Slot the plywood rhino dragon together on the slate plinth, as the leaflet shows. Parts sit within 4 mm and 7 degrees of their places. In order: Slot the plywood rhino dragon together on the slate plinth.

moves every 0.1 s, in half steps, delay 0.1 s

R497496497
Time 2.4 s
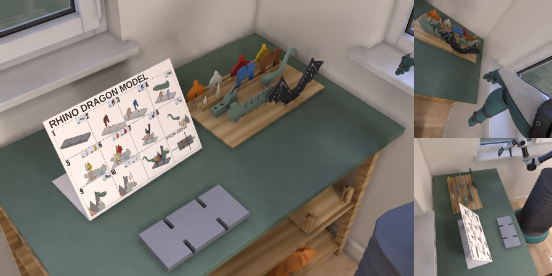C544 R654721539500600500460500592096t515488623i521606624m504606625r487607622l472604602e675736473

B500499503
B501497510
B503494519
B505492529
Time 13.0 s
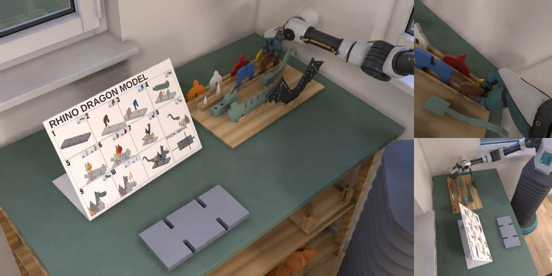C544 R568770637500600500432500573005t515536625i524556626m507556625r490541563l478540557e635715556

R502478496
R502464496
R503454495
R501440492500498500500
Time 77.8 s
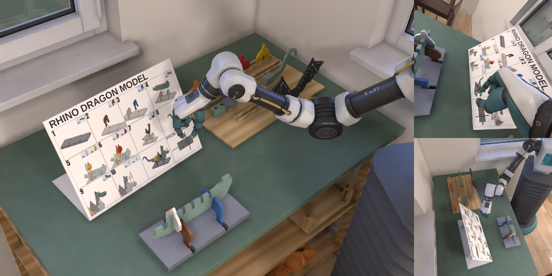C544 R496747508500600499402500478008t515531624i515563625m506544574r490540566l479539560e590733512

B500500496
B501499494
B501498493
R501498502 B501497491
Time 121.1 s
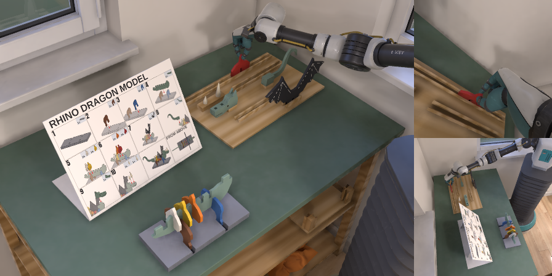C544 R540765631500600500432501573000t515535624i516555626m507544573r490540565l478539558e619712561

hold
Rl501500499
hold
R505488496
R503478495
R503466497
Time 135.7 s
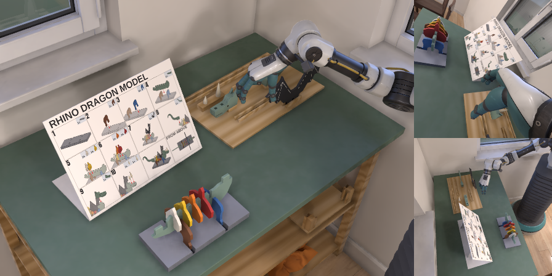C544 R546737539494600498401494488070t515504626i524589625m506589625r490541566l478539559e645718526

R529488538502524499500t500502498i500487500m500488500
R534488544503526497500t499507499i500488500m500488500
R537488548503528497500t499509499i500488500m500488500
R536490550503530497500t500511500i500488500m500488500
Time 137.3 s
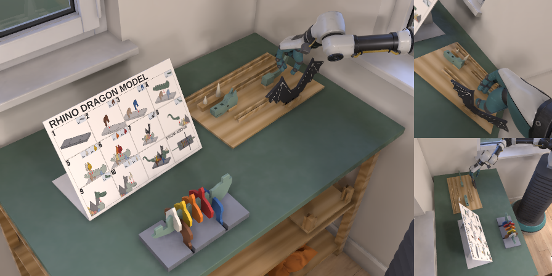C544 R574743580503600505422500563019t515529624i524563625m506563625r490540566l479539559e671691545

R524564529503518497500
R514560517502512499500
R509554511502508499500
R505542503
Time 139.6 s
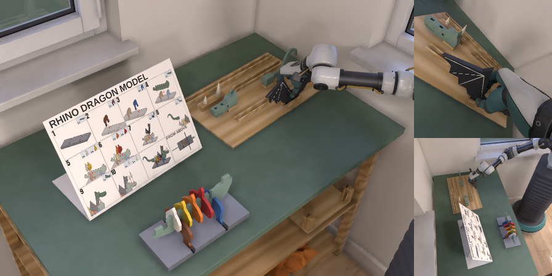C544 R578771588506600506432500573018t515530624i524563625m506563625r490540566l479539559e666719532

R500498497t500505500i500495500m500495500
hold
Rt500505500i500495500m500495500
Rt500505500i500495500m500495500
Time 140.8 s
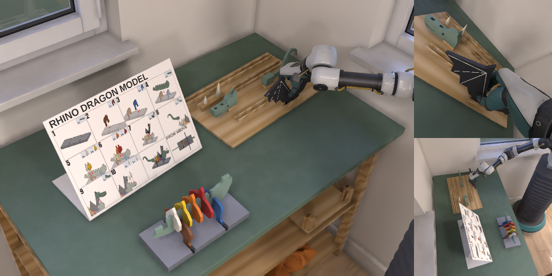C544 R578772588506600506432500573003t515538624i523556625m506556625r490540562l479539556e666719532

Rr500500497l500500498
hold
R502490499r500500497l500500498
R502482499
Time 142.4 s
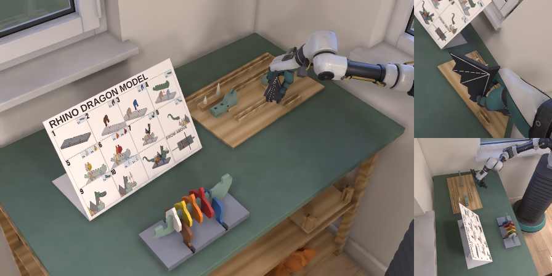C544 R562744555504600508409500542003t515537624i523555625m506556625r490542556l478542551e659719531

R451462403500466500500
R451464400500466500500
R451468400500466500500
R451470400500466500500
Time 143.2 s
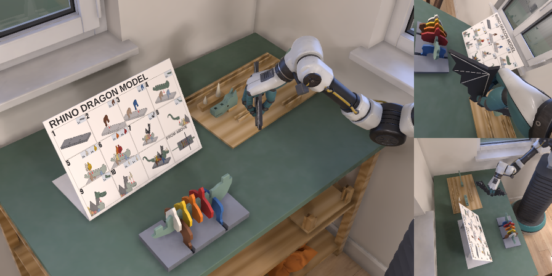C544 R541732514499600509400500494003t515537624i523555625m506556625r490542556l478542551e628730500

R451478400500466500500
R451480400500466500500
R450484399498466501500
R452490397498464501500
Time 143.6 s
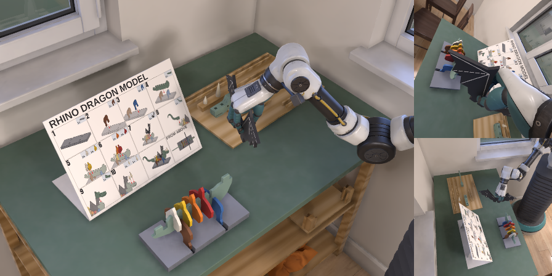C544 R531730496498600509404500473003t515537624i523555625m506556625r490542556l478542551e618728486

R453494399500464500500
R451500400501466502500
R452510404501468502500
R459522412500472500500
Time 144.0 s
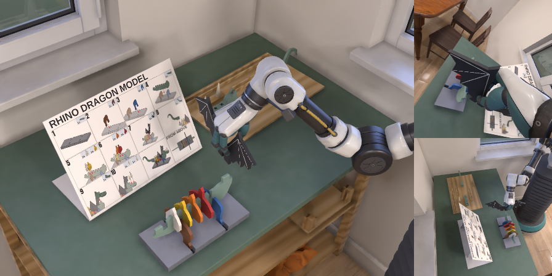C544 R521730475496600508414500450003t515537624i523555625m506556625r490542556l478542551e609722471

R470528432498478501500
R480534454498484501500
R490534472500490503500
R497526487501496502500
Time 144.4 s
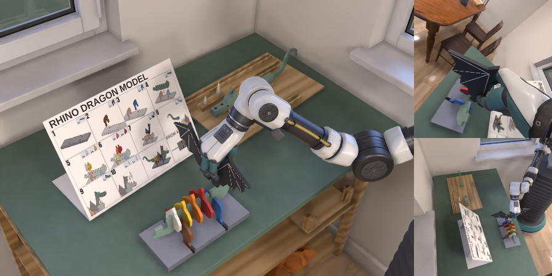C544 R514738462494600507422500437003t515537624i523555625m506556625r490542556l478542551e606719462

R501514494
R502504499500500500500
hold
R502496499
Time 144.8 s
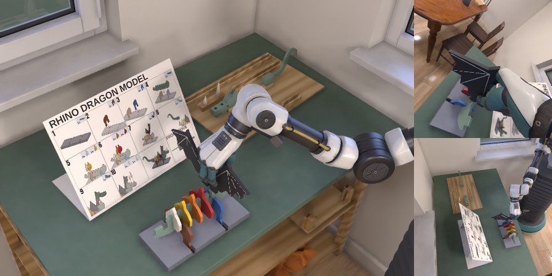C544 R514740462494600507423500436003t515537624i523555625m506555625r490542556l478542551e606719462

hold
hold
R505496496501500502500
R505496496501500504500
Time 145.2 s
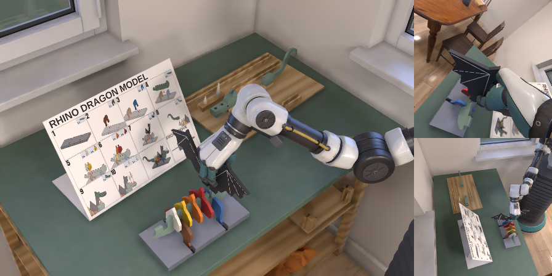C544 R514740462494600507423500436003t515537624i523555625m506556625r490542556l478542551e606719462

R507498496502498506500
R509498495502498509500
R508502494503498510500t501514495i499494498r500501500
R506504495
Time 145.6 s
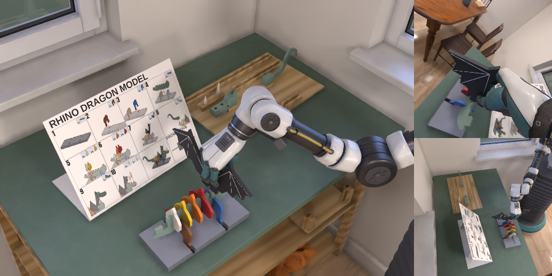C544 R515741461488599508424496436003t515537624i523555625m506555625r490542556l478542551e609723461

R505502496501500504500
R503502497
hold
hold
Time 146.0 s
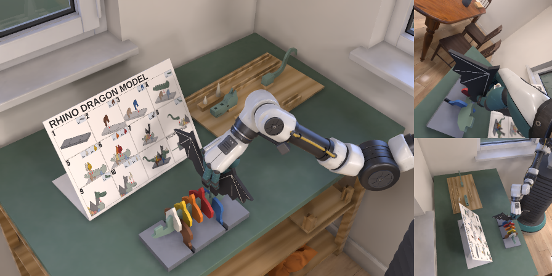C544 R515742461487599509424495436003t515537624i523556625m506556625r490543556l478542551e610724461

hold
R503502497500498500500
R503508497
R503512500
R502512499
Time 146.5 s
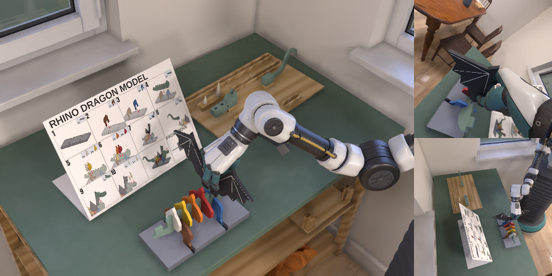C544 R515743461487599508424495435003t515537624i523556625m506556625r490543556l478542551e611725461

R503514497
R503516497
R503522497
R502526499
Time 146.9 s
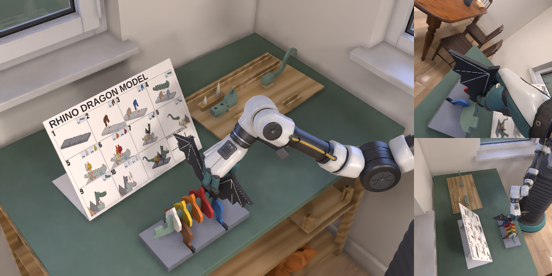C544 R515747461487599508424495435003t515537624i523556625m506556625r490543556l478542551e612726461

R502526499
R502524499
R503518497
R503510497
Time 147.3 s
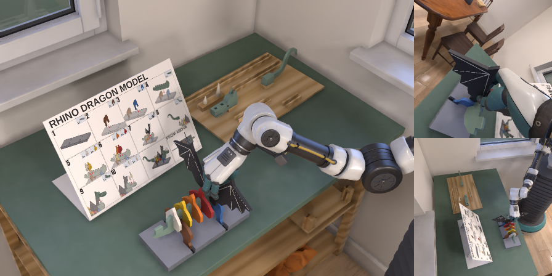C544 R515754461487599508424495435003t515537624i523556625m506556625r490543556l478542551e613728461

hold
R502498499
hold
hold
Rt500510497i499495498m499495498
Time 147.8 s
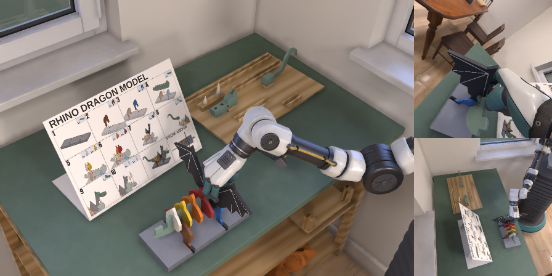C544 R515755461487599508424495435003t515537624i523556625m506556625r490543556l478542551e613728461

Rt500503499i500498499m500498499
Rt500499500i500501500m500501500
Rt500497500i500503500m500503500
Rt500497500i500504500m500503500
hold
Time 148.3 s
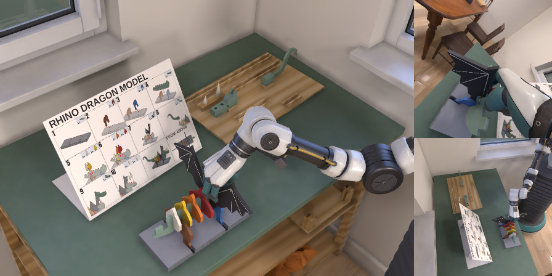C544 R515755461487599508424495435007t515535624i524557625m506557625r490543556l478542551e613728461

Ri500502500m500502500r500499502l500499501
Rr500498506l501498505
Rr500499505l500498504
R502490496m500501500l501498504
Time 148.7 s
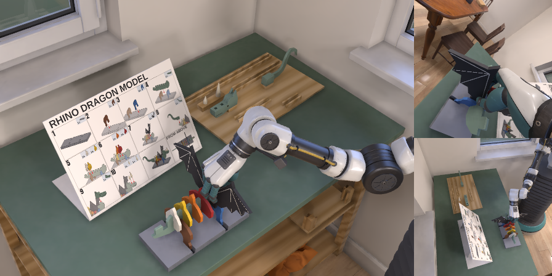C544 R515755461487599508424495435012t515533624i524560625m506560625r490542558l478541552e613728461

R502482496r500500502l501498503
R502470499r500500502l501499503
R503458500r500500502
R504438502r500500502
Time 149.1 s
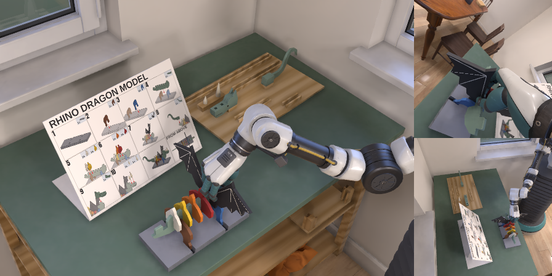C544 R515752461487599508424495435013t515533624i524560625m506561625r490541563l479538557e613727461

R506422508500502500500l500500501
R512412527500508500500r500499502
R517416548500514500500t500494500i500506500m500506500l500501501
R523434572499522498500t500489500i500511500m500510500
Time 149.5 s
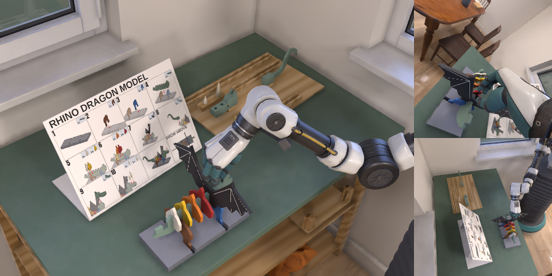C544 R517736465487599509422495438013t515533624i524561625m506561625r490541565l479538559e609723465

R530458587499526498500m500509500
R532482595500528497500
R533496597500528497500
R532510595500528497500
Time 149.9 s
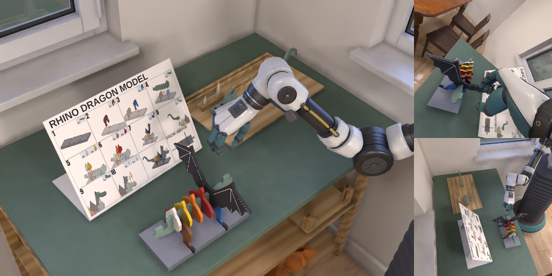C544 R522729481489599510413495451033t515523624i524571625m506571625r490540566l479539559e611724474

R532518595500528500500
R531524594500528500500
R531530594502528499500
R530534590500526497500
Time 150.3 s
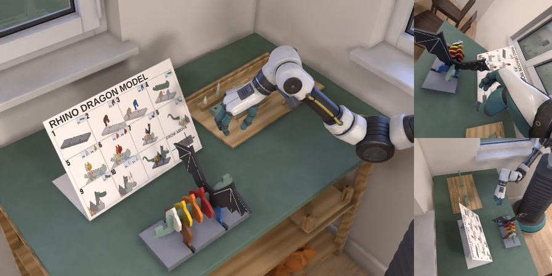C544 R528734504493599512404496472034t515522624i524571625m506571625r490540566l479539559e620728492

R530536587499526498500
R528534581500524500500
R524532571500520500500
R520526556502516499500
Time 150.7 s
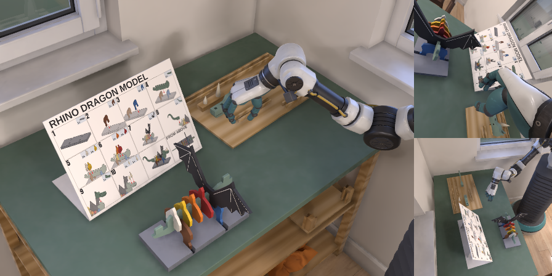C544 R533741521496599512401497488034t515522624i524571625m506571625r490540566l479539559e627729501

R517520543502514499500
R512512527500510500500
R506506516500506500500
R502500506
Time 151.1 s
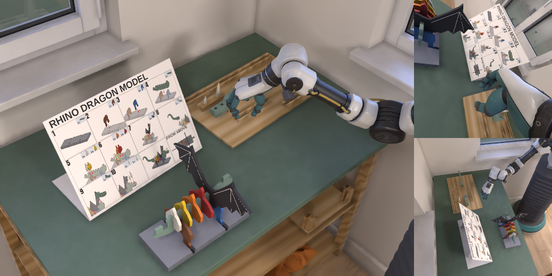C544 R537746531498599513400498498034t515522624i524571625m506571625r490540566l479539559e632729506

R503498500
hold
hold
hold
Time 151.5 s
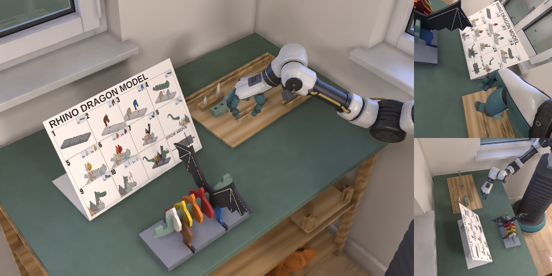C544 R537747532498599513400498499034t515522624i524571625m506571625r490540566l479539559e632729507

B502500498
B508501492
B517503484
B525504475
B532505468
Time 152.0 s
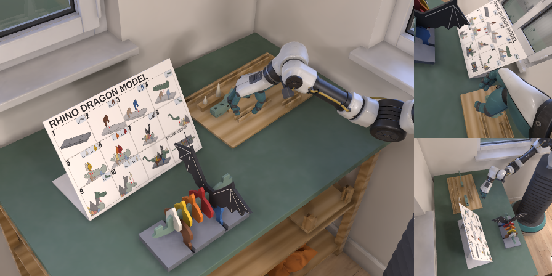C544 R537746536498599513400497502034t515522624i524571625m506571625r490540566l479539559e630729508

B538506463
B543507458
B545506455
B546506454
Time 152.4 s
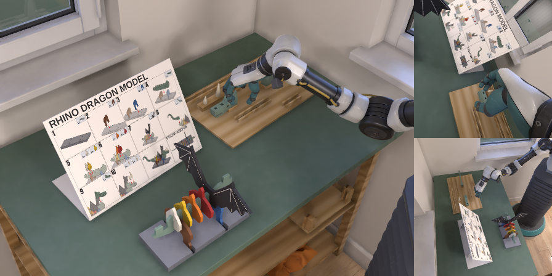C544 R534746547499599513401498512034t515522624i524571625m506571625r490540566l479539559e625729510

B545506455
B542506459
B538505463
B532505469
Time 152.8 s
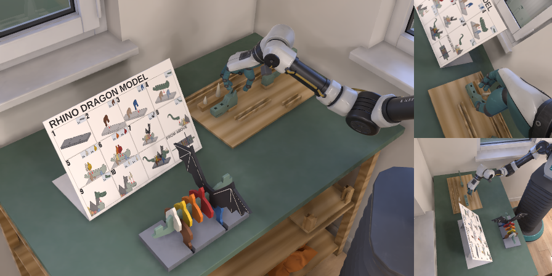C544 R532747564501599513403498525034t515522624i524571625m506571625r490540566l479539559e618729515

B524504476
B516503483
B507501492
hold
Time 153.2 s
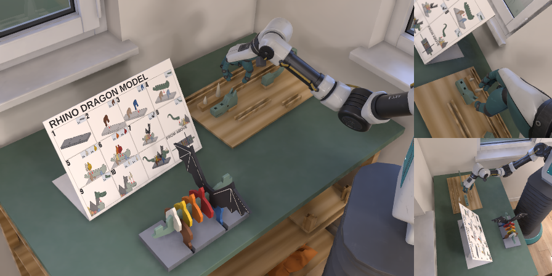C544 R532747574502599513406498533034t515522624i524571625m506571625r490540566l479539559e615729518

hold
hold
hold
hold
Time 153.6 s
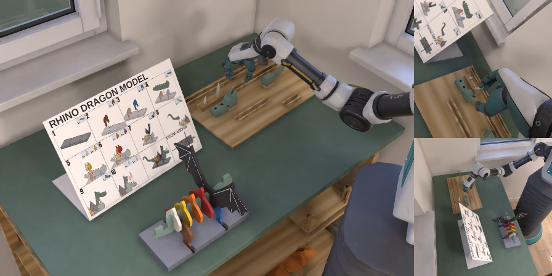C544 R534746574502599513406498533034t515522624i524571625m506571625r490540566l479539559e615729518

hold
hold
hold
hold
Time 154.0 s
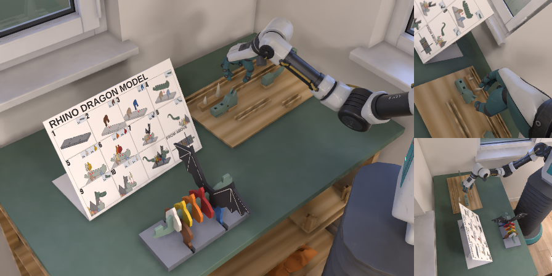C544 R533747574502599513406498533034t515522624i524571625m506571625r490540566l479539559e614729517

hold
R505500503500502500500
R513504513500506500500
R527506530500512500500
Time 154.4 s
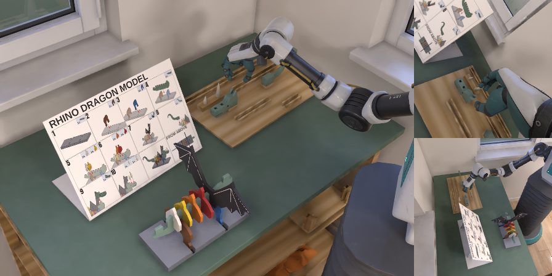C544 R534747575502599513406498534034t515522624i524571625m506571625r490540566l479539559e615729518

R537508545500516500500
R550514560500522500500
R559516571500526500500
R565518579499528498500
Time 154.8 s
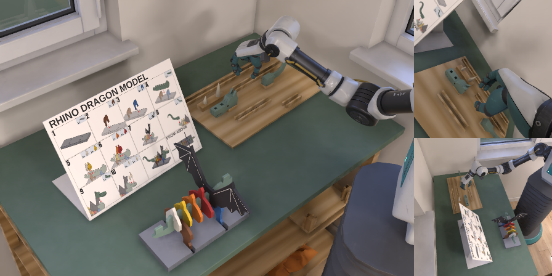C544 R544751587504599511413498548034t515522624i524571625m506571625r490540566l479539559e622727523

R565522579499528498500
R564528577500528500500
R561532574502528499500
R553538565502524499500
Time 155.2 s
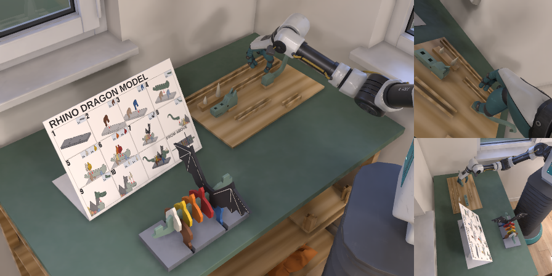C544 R555756602507599509422499563034t515522624i524571625m506571625r490540566l479539559e626724527

R543542552502518499500
R531542534500514500500
R518538519500508500500
R509528508502504499500
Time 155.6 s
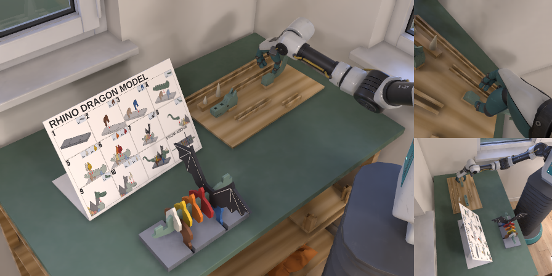C544 R563766613508599508431500573034t515522624i524571625m506571625r490540566l479539559e625722528

R506518501
hold
R502500496
hold
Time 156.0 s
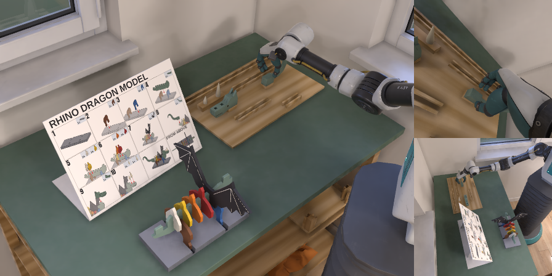C544 R564770614509599509432500573034t515522624i524571625m506571625r490540566l479539559e624722527

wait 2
R500504497
R500512497498500501500
R500522497
R502524496
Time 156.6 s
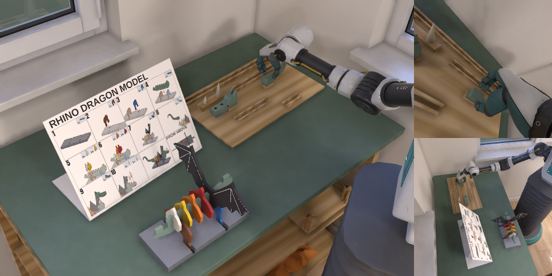C544 R564772614509599508432500573034t515522624i524571625m506571625r490540566l479539559e623722527

R501520494
R502512496
hold
hold
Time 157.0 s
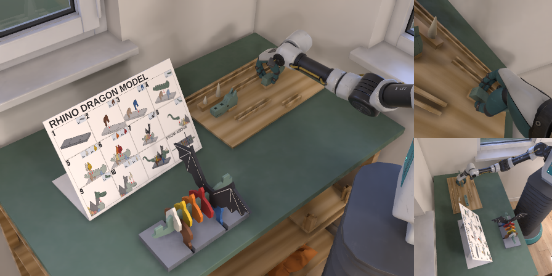C544 R564776614509599508432500573034t515522624i524571625m506571625r490540566l479539559e622723526

hold
Rt500505500i500496500m500495500
hold
Rt500505500i500495500m500495500
Rt500504500i500495500m500495500
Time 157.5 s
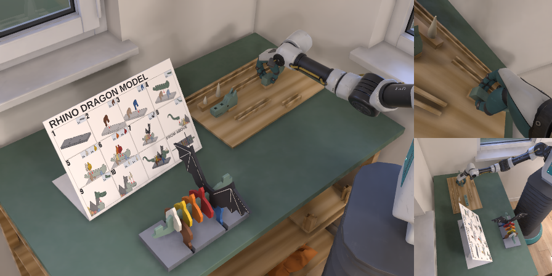C544 R564776614509599508432500573026t515526624i524568625m506567625r490540566l479539559e622723526

R500496497t500499500i500495500m500495500
Ri500495500m500495500
Ri500495500m500501500
Ri500495500m500501500
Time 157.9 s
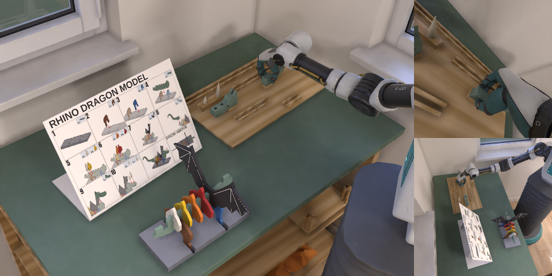C544 R564776614509599508432500573022t515525625i524562626m506562626r490540566l479539559e622723526

Rt501506499i500499499m500497499
Rt501513497i499496498m500493498r500500498l500500498
Rt502518495i498493497m500491497r500500497
Rt502518495i498492497r500500497l501500497
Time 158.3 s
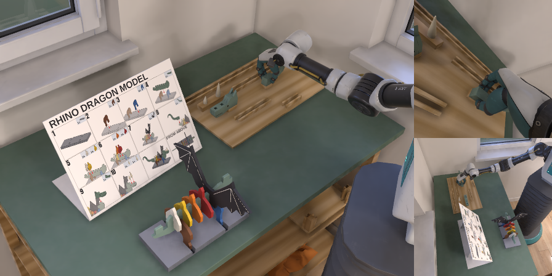C544 R564776614509599508432500573019t515527624i524561625m507561625r490540564l478539558e622723526

Ri499491497r500500497
Rm499492497r500500497l501501498
Rr500500497l500500498
Rr500500497l500500498
hold
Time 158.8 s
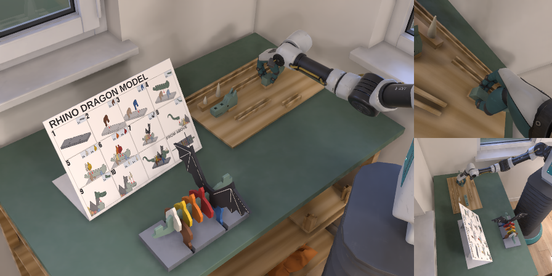C544 R564776614509599508432500573019t515527624i524561625m506561625r490540560l479540555e622723526

Rr500501497l500501498
hold
hold
R502494496r499501499l500501499
hold
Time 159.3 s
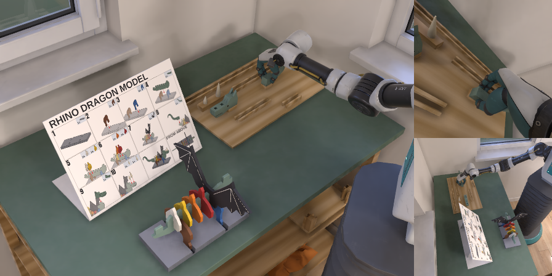C544 R564776614509599508432500573019t515527624i524561625m506561625r490541557l478541552e622723526

hold
R502490496r500502499
R502482496
R502474496
R502468496
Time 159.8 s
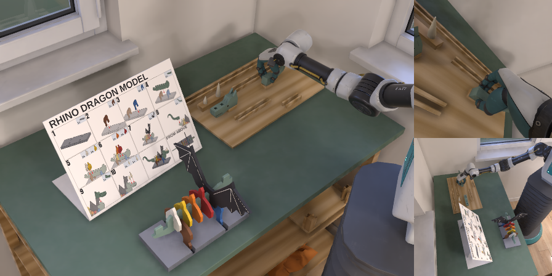C544 R564775614509599508432500573019t515527624i524561625m506561625r490543556l478542551e623723527

R501464494
R501460494
R502450490500494500500
R504436486500488500500
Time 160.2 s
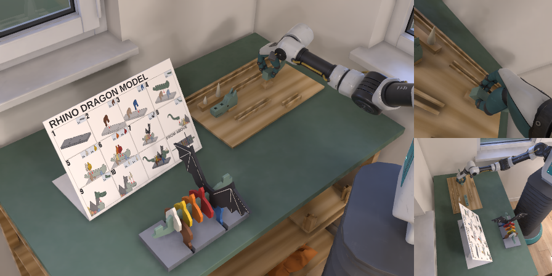C544 R564768613509599508431500573019t515527624i524561625m506561625r490543556l478542551e626722528

R505420478502480499500
R506408469502472499500
R506404464500466500500
R505400462500464500500
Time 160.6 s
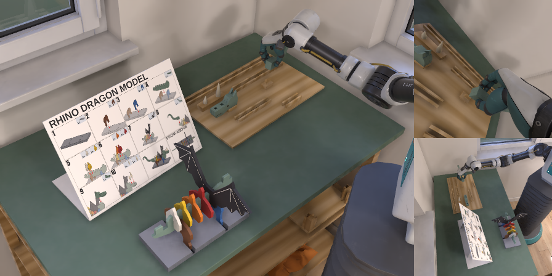C544 R564754610508599510423500563019t515527624i524561625m506561625r490543556l478542551e633719531

R505402462500464500500
R505402462500464500500
R506404464498464501500
R506404464498464501500
